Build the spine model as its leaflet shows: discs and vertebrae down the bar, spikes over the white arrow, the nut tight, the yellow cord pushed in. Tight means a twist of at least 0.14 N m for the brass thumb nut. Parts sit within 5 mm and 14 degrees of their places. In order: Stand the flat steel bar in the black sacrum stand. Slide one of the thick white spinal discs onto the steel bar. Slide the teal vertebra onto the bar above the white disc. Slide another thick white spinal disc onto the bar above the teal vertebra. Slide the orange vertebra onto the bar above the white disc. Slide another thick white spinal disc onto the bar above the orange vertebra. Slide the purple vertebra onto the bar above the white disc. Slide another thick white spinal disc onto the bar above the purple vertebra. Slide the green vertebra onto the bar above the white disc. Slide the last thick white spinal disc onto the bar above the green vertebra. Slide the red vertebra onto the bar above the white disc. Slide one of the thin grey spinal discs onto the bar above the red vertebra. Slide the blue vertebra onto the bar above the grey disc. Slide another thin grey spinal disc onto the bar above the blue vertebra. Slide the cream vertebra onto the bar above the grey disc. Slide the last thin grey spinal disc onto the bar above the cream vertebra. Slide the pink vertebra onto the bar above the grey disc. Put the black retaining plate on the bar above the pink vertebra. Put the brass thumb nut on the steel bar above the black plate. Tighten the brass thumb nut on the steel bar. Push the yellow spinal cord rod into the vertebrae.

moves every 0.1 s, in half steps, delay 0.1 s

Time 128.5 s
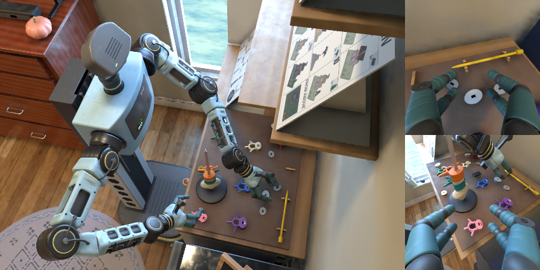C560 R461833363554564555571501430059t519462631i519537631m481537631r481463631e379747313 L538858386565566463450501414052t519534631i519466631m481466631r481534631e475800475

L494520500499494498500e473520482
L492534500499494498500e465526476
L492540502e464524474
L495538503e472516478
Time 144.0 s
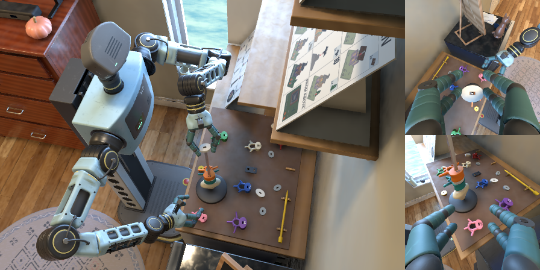C560 R461833364554564555571500430059t519462631i519537631m481537631r481463631e379747313 L479773393514577437402501480033t519525631i519476631m481473631r481527631e492774488

L499506502m500528490r500472490
hold
L499504502
L499504502r500471490
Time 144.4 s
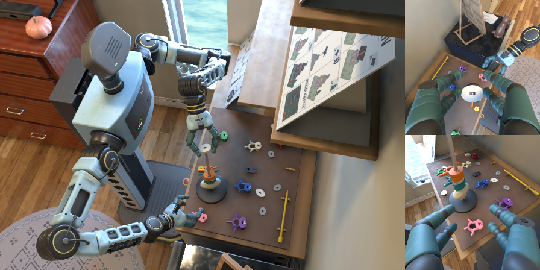C560 R461833364554564555571501430059t519462631i519537631m481537631r481463631e379747313 L479774393514577437402501480033t519525631i519476631m481473631r481527631e491774488

L499504502m500529489r500471489
L497504503
L497504503r500470489
L499506502m500530489
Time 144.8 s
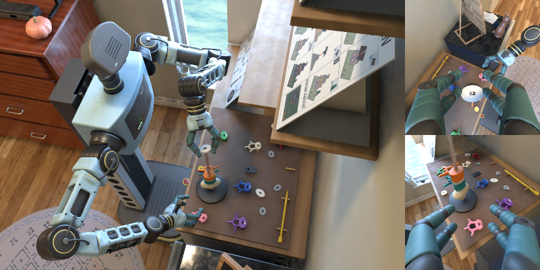C560 R461833364554564555571501430059t519462631i519537631m481537631r481463631e379747313 L479775393514577437402501480033t519525631i519476631m481473631r481527631e491775488

L499508504
L499510504m500530488r500470488
L499512502m500531488r500469488
L499512502
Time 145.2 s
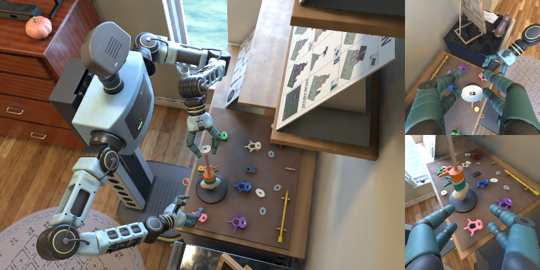C560 R461833364554564555571501430059t519462631i519537631m481537631r481463631e379747313 L479776393514577437402501480033t519525631i519476631m481473631r481527631e491776489

L499512502
L497512503m500532488
L497512503m500532487r500468487
L499510504
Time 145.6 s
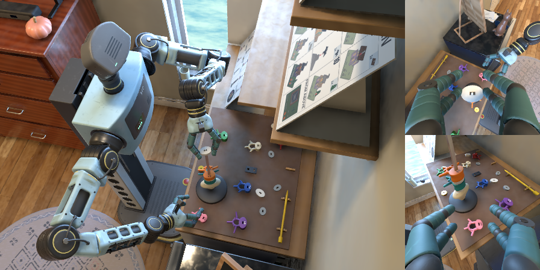C560 R461833364554564555571501430059t519462631i519537631m481537631r481463631e379747313 L479779393513577437402501480033t519525631i519476631m481473631r481527631e491777489

L499506504
Lm500533487r500467486
hold
L499500502m500533486
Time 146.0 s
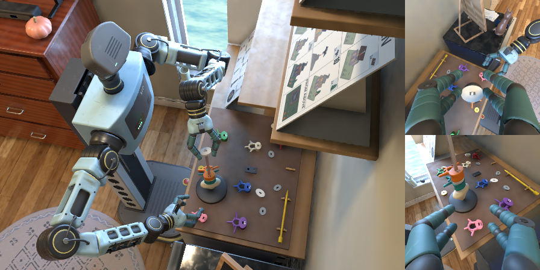C560 R461833364554564555571501430059t519462631i519537631m481537631r481463631e379747313 L479780393514577437402501480033t519525631i519476631m481473631r481527631e490778490

Lr500466486
Lm500534486
Lr500466485
L499502502498500501500
L497508503496500499500r500465485
L497518505491502498500m500535485
L498528507487502499500
